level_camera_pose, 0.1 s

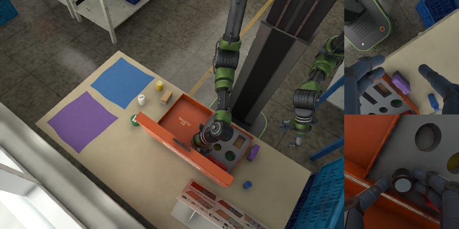R 141 1114 382, 0 100 0, 100 0 4, 39, tips 0 -28 146, 12 28 147, -12 28 147. L 544 1014 414, 0 100 0, 22 0 -98, 55, tips 0 37 146, 12 -35 146, -12 -35 147. Base. Camera 1964, 1 89 46, 100 -1 0
R535779346500600500600500504039t500500500i500500500m500500500 L636753353500600500522500402055t500500500i500500500m500500500 B500500500

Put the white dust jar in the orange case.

R535771346500600500600500504040t500498500
